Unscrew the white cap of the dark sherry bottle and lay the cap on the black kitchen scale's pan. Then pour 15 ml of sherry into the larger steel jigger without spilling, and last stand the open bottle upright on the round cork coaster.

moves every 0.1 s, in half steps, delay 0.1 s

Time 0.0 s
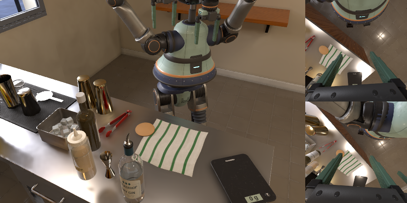C538 R510600515499600501595500532080e454573544 L558615507500600501595500531080e614570548

hold
R502510495501510496500e490508491
R505526490502524489500e475520481
R508542480504538482500
R509556471505552477500
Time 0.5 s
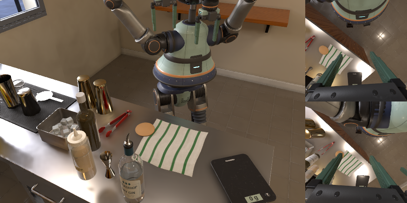C538 R511605513507600502599493516080e449576541 L558615507500600501595500531080e614570548

R507562466507560477500
R505564460511564475500
R502564451511566477500
R498564444511566477500
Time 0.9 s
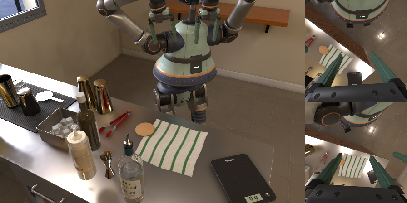C538 R512619505525597500592476469080e441585541 L558615507500600501595500531080e614570548

R491562437511570477500e468536507
R487560431512570479500
R481554426510568480500
R476550417510566480500
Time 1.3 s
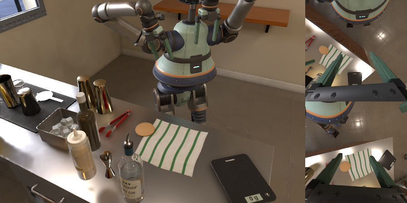C538 R510632490539592492559468426080e434592542 L558615507500600501595500531080e614570548

R467546410507566478500e488520508
R461540405505564477500e495510510
R460538408505562477500
R456538409505560477500
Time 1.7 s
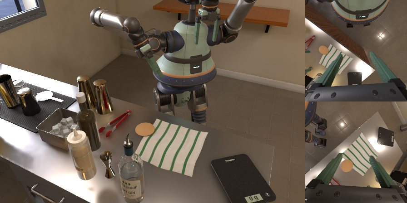C538 R502642471547585476512467406080e432596543 L558615507500600501595500531080e614570548

R451542413504562475500
R449548420505562473500
R447552431505560473500
R443558445505560473500e506490506
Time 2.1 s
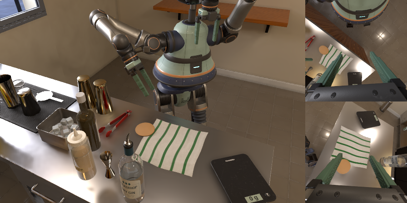C538 R491652454548577458464474411080e431597543 L558615507500600501595500531080e614570548

R440566461505560473500
R440572478504560475500
R442566490501556478500
R442556499501554483500
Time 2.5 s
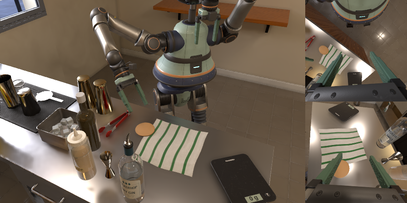C538 R478667449540570441425488435080e433594545 L558615507500600501595500531080e614570548

R445542500497550486500
R449530498494548489500
R453520497492546494500
R454514497492546496500e548454460
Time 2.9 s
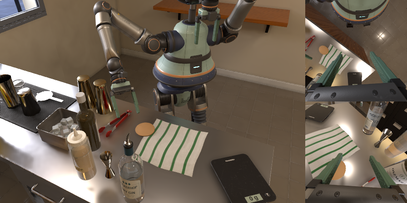C538 R466675449518564425404493472080e441584540 L558615507500600501595500531080e614570548

R458508495490542497500e538470462
R459504497487540498500e524484464
R461500497485540499500e507500472
R463500496485538501500e491514480
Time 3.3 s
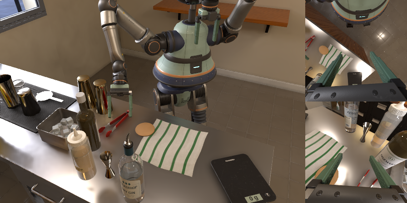C538 R457675448494557418400493503080e446581533 L558615507500600501595500531080e614570548

R463500498484538501500e486520477
R464498500484538501500e487522468
R464496500482538502500
R463494498480538503500
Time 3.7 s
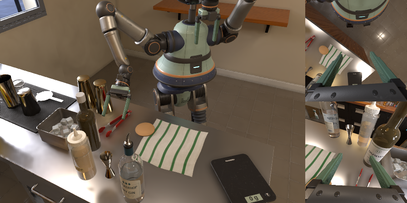C538 R449675449469546417405493532080e443585527 L558615507500600501595500531080e614570548

R464494500480536503500
R464490500480536503500
R465490502480534503500
R465490502480532503500
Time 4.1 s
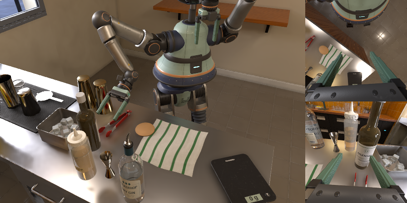C538 R442673449450534421415497553080e438595521 L558615507500600501595500531080e614570548

R473492503484524503500
R490496501492510503500
hold
hold
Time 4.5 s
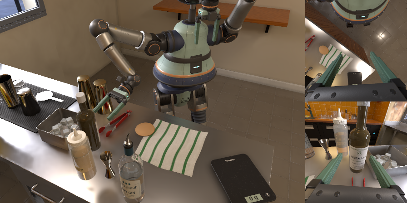C538 R439672449441528424421500561080e436601519 L558615507500600501595500531080e614570548

R497502499
R489504493
R480506486
R471510478
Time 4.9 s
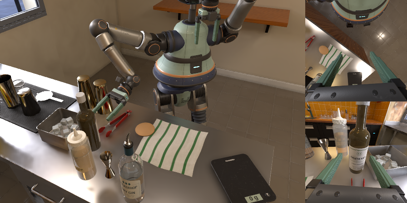C538 R436673448441528424421499561080e436601519 L558615507500600501595500531080e614570547

R467514471499500498500
R466516469
R471514470
R474512469
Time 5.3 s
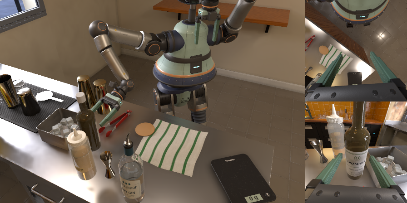C538 R429676441441528424421500561080e434603518 L558615507500600501595500531080e614570548

R474510467
R474512469
R477512470
R478510474
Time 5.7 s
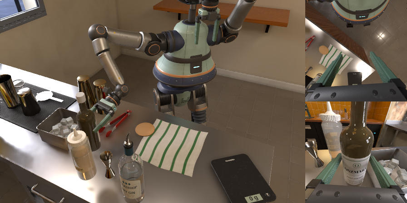C538 R424679434441528424421500561080e433607517 L558615507500600501595500531080e614570548

R481508477e501510491
Re502506493
R496500495
R500500500
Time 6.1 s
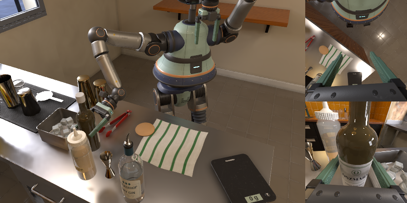C538 R421680431441528424421500561080e433609516 L558615507500600501595500531080e614570548

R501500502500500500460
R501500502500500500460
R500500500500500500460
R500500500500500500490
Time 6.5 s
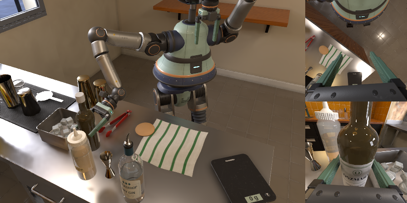C538 R422680431441528424421500561076e433609516 L558615507500600501595500531080e614570547

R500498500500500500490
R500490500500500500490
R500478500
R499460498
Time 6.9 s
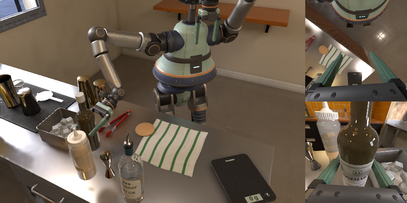C538 R421678431441529424421500561076e433607517 L557615507500600501595499531080e614570547

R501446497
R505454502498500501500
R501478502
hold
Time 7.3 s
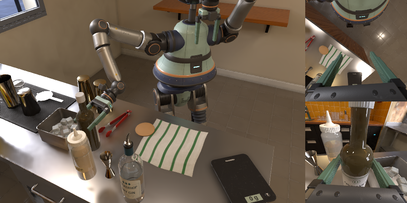C538 R422670431441527424421501561077e436600519 L558615507500600501595500531080e614570547

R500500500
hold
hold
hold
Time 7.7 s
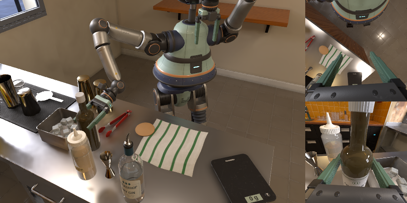C538 R422670431441527424421500561077e436600519 L558615507500600501595500531080e614570547

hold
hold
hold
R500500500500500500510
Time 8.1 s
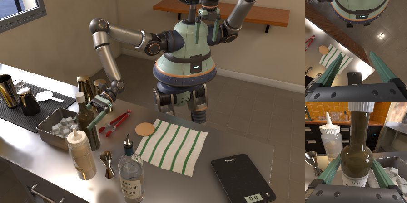C538 R422670431441527424421500561076e436600519 L558615507500600501595500531080e614570547

hold
hold
hold
R500502500
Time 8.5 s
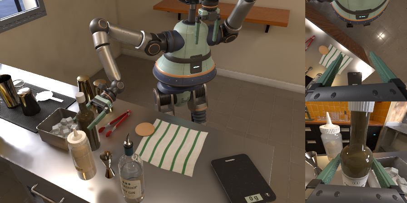C538 R422670431441527424421500561080e436600519 L558615507500600501595500531080e614570547

R500512500
R498524501
R498534501
R499540498
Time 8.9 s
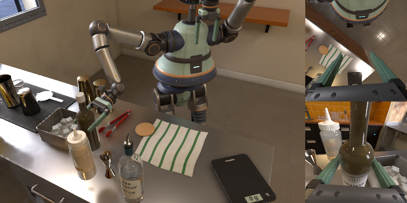C538 R421674431441527424421500561080e434604518 L558615507500600501595500531080e614570548

R500536500
R500526500
R498514501
hold
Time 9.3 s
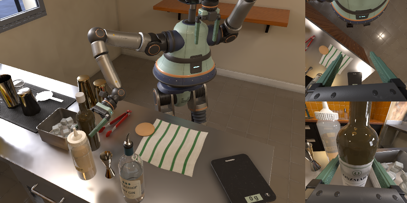C538 R421680431441527424421501561080e432610516 L558615507500600501595500531080e614570548

hold
R500500500503500501460
R500500500503500501460
R500500500500502500460
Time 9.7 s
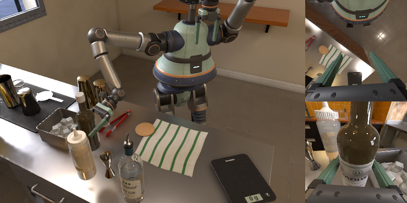C538 R421680431441528424421500561076e432610516 L558615507500600501595500531080e614570548

R500500500500500500490
R500498500500500500490
R500488500500500500490
R500476500
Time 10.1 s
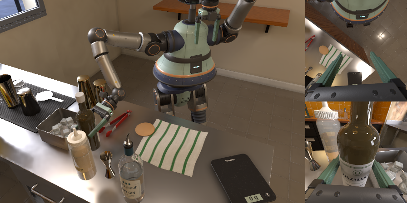C538 R421680431441528425421499562076e433609516 L558615507500600501595500531080e614570547

R502458499e516460505
R504448499e518454509
R504450501e514462510
R502462499e510474509
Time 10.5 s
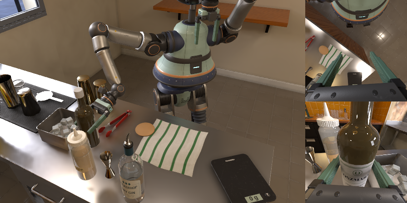C538 R421672431441528425421500562076e436601518 L558615507500600501595499531080e614570548

R500480500e506486504
R501490502e503496501
Re502498499
hold
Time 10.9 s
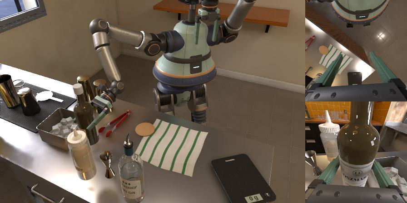C538 R421671431441528425421500562076e436600519 L557615507500600501595499531080e614570548

R504494501498498501500 L500500500498500501480
R513490495498492507500 L497504491497504503500
R525490492498486513500 L491510480494510508500
R540490486498478518500 L485516467490514514500
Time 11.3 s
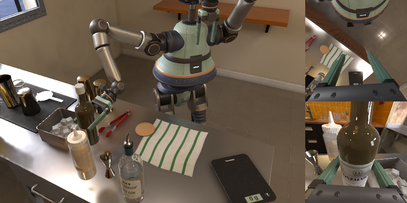C538 R424670430444524421418496557076e436600518 L556616504497600499596503528060e614571546

R549490483499474522500 L480518454486518515500
R556490485498472524500 L476520447483522518500
R561494488498472524500 L472520442481522519500
R568498489498474524500 L469518441481520517500
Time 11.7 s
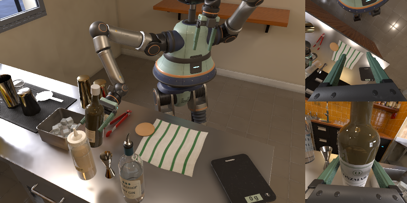C538 R435669426458515410410482539076e436603515 L551620493483598488598518512060e618575541

R573498492496474525500e505518477 L469514441481520517500e503520478
R578498494496472525500 L469512441479522518500
R581496496496472527500 L472510444479520518500
R583492497496474527500 L474506448479520518500
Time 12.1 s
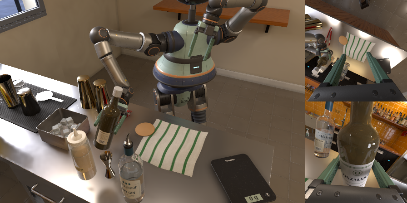C538 R452670424475506403409465521076e437608510 L544623480468592478595531493060e619580535

R584492499496476527500 L476504449478520516500
R585488501495476527500e516506473 L476504449476520517500
R591488501495474527500e523500469 L476506447476520517500
R596486501495474527500e529496467 L476510449475520515500
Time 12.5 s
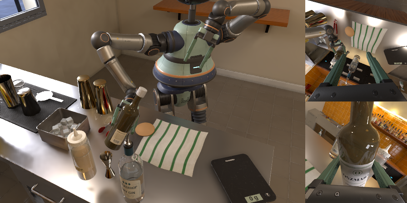C538 R470669424493500400415448506076e440610505 L538625468453583470588539473060e621586530

R594488504496474527500e531492468 L476512449475518515500
R593488506496474525500e537490466 L477514451475516515500
R587490506495478523500e541488465 L479514457477514514500
R567492505498484518500 L485512467481510513500
